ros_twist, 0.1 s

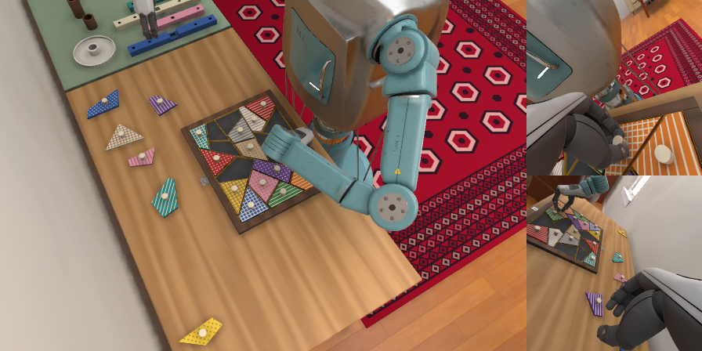R 448 -339 182, 0 0 -100, 42 91 0, 25, tips 15 27 124, 21 67 125, 4 66 125. L 250 158 31, 0 0 -100, 84 54 0, 7, tips 15 -34 124, 21 -58 126, 5 -54 125. Base. Camera 614 622 986, -22 -42 -88, -87 49 -1

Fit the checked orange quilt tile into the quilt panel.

right_twist: {linear: {x: 0.000, y: 0.000, z: 0.000}, angular: {x: 0.00, y: 0.00, z: 0.00}}
right_gripper: {position: 0.025}
right_thumb: {thumb_x: 0.000, thumb_y: 0.000, thumb_z: 0.000}
right_index: {index_x: 0.000, index_y: 0.000, index_z: 0.000}
right_middle: {middle_x: 0.000, middle_y: 0.000, middle_z: 0.000}
left_twist: {linear: {x: 0.000, y: 0.000, z: 0.000}, angular: {x: 0.00, y: 0.00, z: 0.00}}
left_gripper: {position: 0.008}
left_thumb: {thumb_x: -0.001, thumb_y: 0.027, thumb_z: 0.001}
left_index: {index_x: 0.000, index_y: -0.020, index_z: -0.004}
left_middle: {middle_x: -0.001, middle_y: -0.019, middle_z: 0.004}
cmd_vel: {linear: {x: 0.000, y: 0.000}, angular: {z: 0.00}}
